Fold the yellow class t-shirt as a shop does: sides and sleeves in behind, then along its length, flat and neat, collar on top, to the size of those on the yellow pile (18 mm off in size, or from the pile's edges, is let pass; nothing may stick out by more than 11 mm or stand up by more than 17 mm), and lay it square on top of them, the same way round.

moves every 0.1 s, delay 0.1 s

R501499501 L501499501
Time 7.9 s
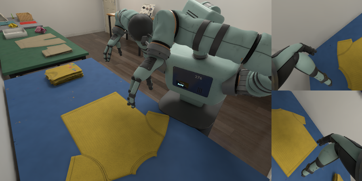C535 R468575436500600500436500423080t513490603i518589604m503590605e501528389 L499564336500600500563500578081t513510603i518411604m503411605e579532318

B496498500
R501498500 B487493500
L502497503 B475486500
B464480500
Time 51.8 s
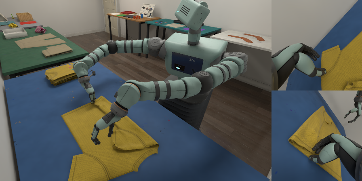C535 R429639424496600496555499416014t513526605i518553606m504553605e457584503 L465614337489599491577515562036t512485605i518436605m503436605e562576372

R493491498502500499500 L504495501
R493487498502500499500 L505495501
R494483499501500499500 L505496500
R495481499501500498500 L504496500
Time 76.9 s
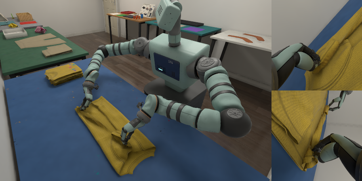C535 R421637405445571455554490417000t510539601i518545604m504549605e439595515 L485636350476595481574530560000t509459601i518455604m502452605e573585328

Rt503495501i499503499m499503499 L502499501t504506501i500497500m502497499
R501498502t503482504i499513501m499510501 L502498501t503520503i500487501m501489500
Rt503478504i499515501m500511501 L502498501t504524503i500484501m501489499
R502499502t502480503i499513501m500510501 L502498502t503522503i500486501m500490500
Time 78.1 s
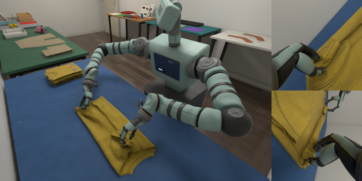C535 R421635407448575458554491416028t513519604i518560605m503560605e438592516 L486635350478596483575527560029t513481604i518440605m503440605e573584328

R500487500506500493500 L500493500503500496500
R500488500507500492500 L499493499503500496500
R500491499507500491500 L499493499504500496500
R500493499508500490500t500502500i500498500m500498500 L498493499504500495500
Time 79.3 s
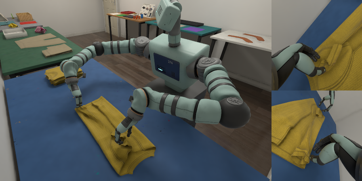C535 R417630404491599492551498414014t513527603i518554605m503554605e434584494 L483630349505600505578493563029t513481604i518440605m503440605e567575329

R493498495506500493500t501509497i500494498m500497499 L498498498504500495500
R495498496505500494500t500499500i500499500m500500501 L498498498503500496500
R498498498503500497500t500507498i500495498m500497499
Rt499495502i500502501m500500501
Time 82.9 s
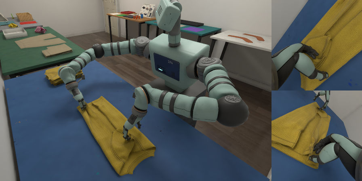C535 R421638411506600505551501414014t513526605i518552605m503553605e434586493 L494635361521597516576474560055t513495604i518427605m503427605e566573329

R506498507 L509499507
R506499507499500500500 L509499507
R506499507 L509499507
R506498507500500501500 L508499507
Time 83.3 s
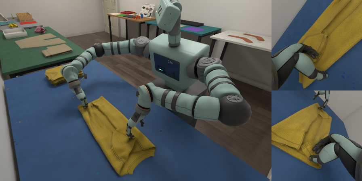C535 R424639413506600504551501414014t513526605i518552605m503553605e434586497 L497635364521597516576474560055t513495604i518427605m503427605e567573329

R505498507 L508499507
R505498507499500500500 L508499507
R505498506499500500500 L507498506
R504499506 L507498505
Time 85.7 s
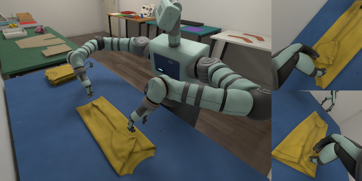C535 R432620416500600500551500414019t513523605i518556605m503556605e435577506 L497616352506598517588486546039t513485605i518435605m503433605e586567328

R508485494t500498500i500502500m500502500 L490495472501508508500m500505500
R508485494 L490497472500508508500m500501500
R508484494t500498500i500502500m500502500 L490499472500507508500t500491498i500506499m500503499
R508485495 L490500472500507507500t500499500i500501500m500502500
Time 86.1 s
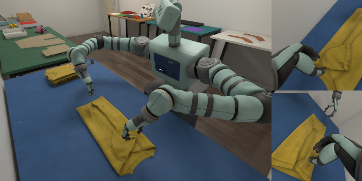C535 R435615413500600500551500414023t512522605i518557605m503557605e435575504 L493615340498598518593495536032t513482604i518439605m503437605e589570328

R508486495t500498500i500502500m500502500 L490500473499508507500t500496500i500503500
R507487495 L491501476499507507500t500504501i500497501
R507487495t500498500m500502500 L491503478500506507500i500498500
R507488496i500501500m500501500 L492503480500506506500
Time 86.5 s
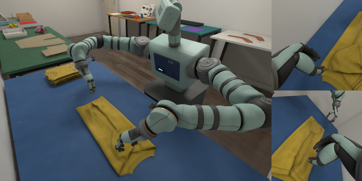C535 R438609411500600500551500414026t512520605i518559605m503559605e434573501 L488616329490598519597505526027t513479604i518441605m503439605e589574328

R506489496t500498500i500501500m500501500 L493504482499506505500
R505490497 L493504484499505505500
R504492498 L495503487499503504500
R503495499 L498501493
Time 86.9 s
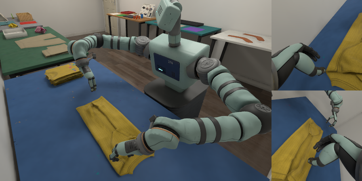C535 R440605408500600500551500414029t512518605i518560605m503560605e434571499 L484619320484597520598513517030t513482604i518439605m503439605e586580327

R501497501500500501500 L500500499
L500498502500501500500
hold
hold
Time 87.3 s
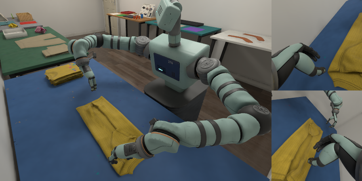C535 R440604408499600500551500414029t512518605i518560605m503560605e434571499 L483619319484597520598513516030t513482604i518439605m503439605e586581327

hold
hold
hold
R501499501 L501498502
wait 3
L499498502
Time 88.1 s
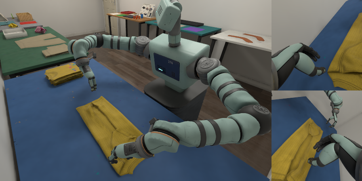C535 R440604408499600500551500414029t512518605i518560605m503560605e434571499 L483619319484597520598513516030t513482604i518439605m503439605e586581327

L496498503 B500501503
L492499505500501500500 B499501507
L489499507500502500500 B499502510
L486498510500503500500 B499502512
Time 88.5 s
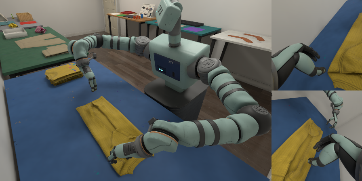C535 R442604406499600500552500415029t512518605i518560605m503560605e434571496 L483619320484597520598513516030t513482604i518439605m503439605e585582327

L483498512500503501500 B499503515
L480499513500503501500 B499503518
L478498514500504500500e475501502 B499504519
L476498515500504500500 B498504520
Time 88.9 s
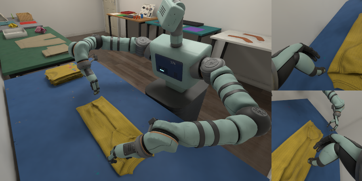C535 R446604399499600500557500418029t512518605i518560605m503560605e434571488 L483619320484597521598513516030t513482604i518439605m503439605e585582328

L475498516499504500500 B498504521
L476498516499504500500 B498504522
L475498516500504501500 B498504522
L476499515500504501500 B498504521
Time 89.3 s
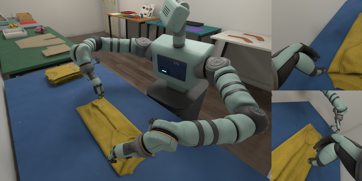C535 R453604390499600500562500422029t512518605i518560605m503560605e435571479 L483619320484597520598513516030t513482604i518439605m503439605e584584330

L478498515500504500500 B499504520
L480498514500504500500 B499504518
L482498511500503500500 B499503515
L486498510500502500500 B499502513
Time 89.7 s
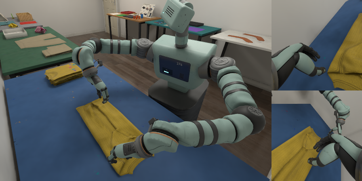C535 R459604383499600500566501425029t512518605i518560605m503560605e436571470 L483619319484597521598513516030t513482604i518439605m503439605e584584331

L489498509499502501500 B499502511
L492498506 B499501507
L496498503 B500501504
L499498502500500500500
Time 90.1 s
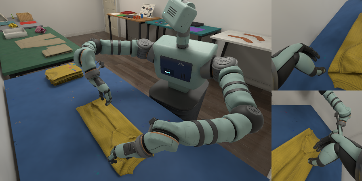C535 R461604380499600500568500427029t512518605i518560605m503560605e436571467 L483619320483597520598514516030t513482604i518439605m503439605e584585332

L501499501
hold
hold
hold
R502498500499499500500
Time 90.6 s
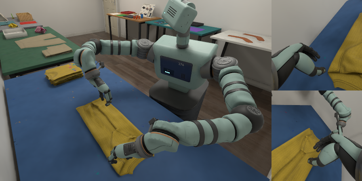C535 R461604380499600500568500427029t512518605i518560605m503560605e436571467 L483619319483597520598513516030t513482604i518439605m503439605e584585332

R506497497497498498500
R511494493494497496500e501502494
R516491489490495494500e501501494
R520487485486493491500e501503493
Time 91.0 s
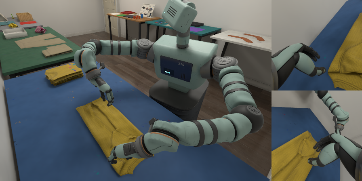C535 R464603377504600493571493430029t512518605i518560605m503560605e436571466 L483619319483597520598513516030t513482604i518439605m503439605e584585332

R524483482483493489500e501506491
R526477478480494487500e501508492
R526472475477497484500e501508491
R524467473476501482500e501509491
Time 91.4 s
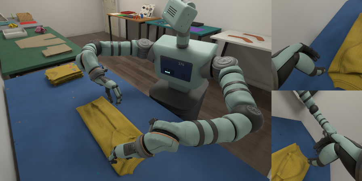C535 R477593365526590464572457445030t512518605i518560605m503561605e437573463 L483619319483597520598513516030t513482604i518439605m503439605e584585332

R521462471477505480500e502510489
R516460470479510478500e503510487
R512463468484515475500e504510485
R509469467491519471500e505510481
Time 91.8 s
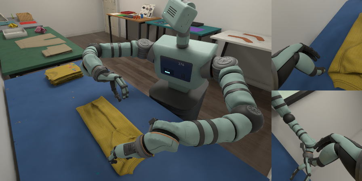C535 R484576350543563435544423455030t512518605i518560605m503561605e438575458 L483619319483597520598513516030t513482604i518439605m503439605e584585332

R507479466500522468500e506510479
R508494467510523467500
R511509471518523467500e511507473
R516525477524522469500e512506473
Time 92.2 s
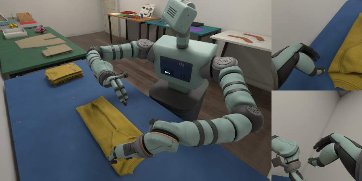C535 R487572335546549426486422439030t512518605i518560605m503561605e441577449 L483619319483597520598513516030t513482604i518439605m503439605e584585332

R521541486531521473500e514505472
R525553496535520479500e515503472
R529559508538518486500e516500473
R529560519539515493500e518499473
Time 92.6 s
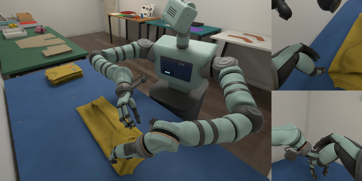C535 R498596333545568442445470422030t512518605i518560605m503561605e447579437 L483619319483597520598513516030t513482604i518439605m503439605e584585332

R527553526537511501500e519499474
R522544527534508509500e522500473
R518532522530504515500e525501472
R514520514525500518500e529503472
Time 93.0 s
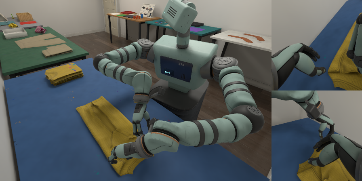C535 R507617344532592479436504424030t512518605i518560605m503561605e456579425 L483619319483597520598514516030t513482604i518439605m503439605e584585332

R510510506520496520500e530505473
R508503501517493521500e531505475
R507500498514493519500e531506478
R507496496512493517500e529506482
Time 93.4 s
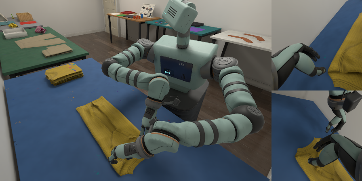C535 R510620346504600507440508420030t512518605i518560605m503561605e469581414 L483619319483597520598514516030t513482604i518439605m503439605e584585332

R506496497510493514500e526506486
R504496498508494511500e520506490
R503496499505496508500e515505493
R502498500503498504500e509504496
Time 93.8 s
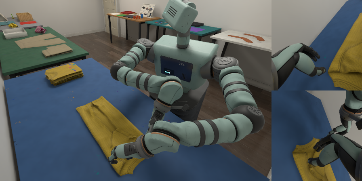C535 R512619345485597519446509416030t512518605i518560605m503561605e479582409 L483619319483597520598514516030t513482604i518439605m503439605e584585332

R501497501501499502500
R500498502
hold
hold
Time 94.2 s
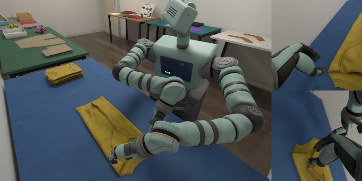C535 R512619344483596520447509416030t512518605i518560605m503561605e479582409 L483619319483597520598514516030t513482604i518439605m503439605e584585332

R500500502 L499500502499503500500
R500502502499500499500 L498501503498506500500
R500503502 L498502503497508499500
R499504502499499499500 L498503503496509499500
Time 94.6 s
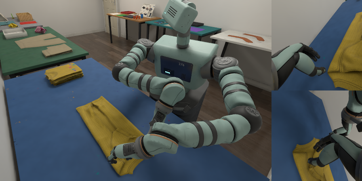C535 R512621345484597520447509416030t512518605i518560605m503561605e479583409 L483620320485597519599513508030t513482604i518439605m503439605e582586333

R500505502 L497503503496511499500
R500505501 L497504503496512499500t500499500
R500506501499500499500 L497505504496512499500m500501500
R500507502t501500500 L497506504495512499500
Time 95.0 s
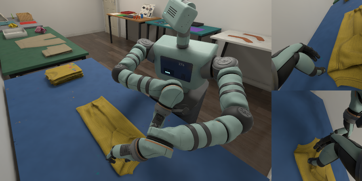C535 R512624344485597519448508415030t512518605i518560605m503561605e478586410 L481623320490598515599512490030t513481604i518439605m503439605e577588335

R499507502499499499500 L497506504495513499500
R500506502499499499500 L498506504495514499500
R500506502499499499500 L498507504494515499500i500501500
R500507501499500499500t500501500 L499507504494515498500
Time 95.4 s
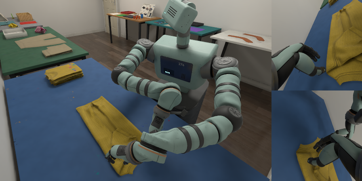C535 R512627344486597517449508414029t513518605i518560605m503561605e478588410 L480626321493599510595510471029t513481604i518439605m503440605e572589337

R499507501499500499500 L499507504496513498500
R499507502499499499500 L499507503497511499500
R500507502499499499500 L499507503497509499500
R500507501498500499500i500499500m500499500 L499507503497508498500
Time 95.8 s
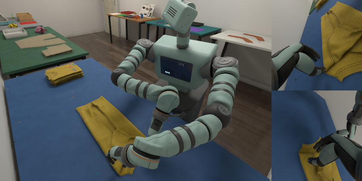C535 R512632344488598516450508414029t513519605i518560605m503561605e477592412 L480631322497600505587505451028t513481604i518440605m503440605e564590341

R500506501 L500507503497508498500
R500505502499499499500 L501507504498507499500
R500505502 L501506504498506499500
R500504501 L501505503498506499500
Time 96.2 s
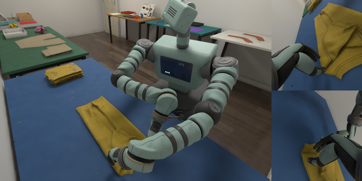C535 R512635344489598514451507413028t513519605i518559605m503560605e476594412 L479635322499600502581502442028t513481604i518440605m503440605e558589345

R500503501499500499500 L501504503498505499500
R500503501 L502503503499504499500
L502501503
L502499504499501500500
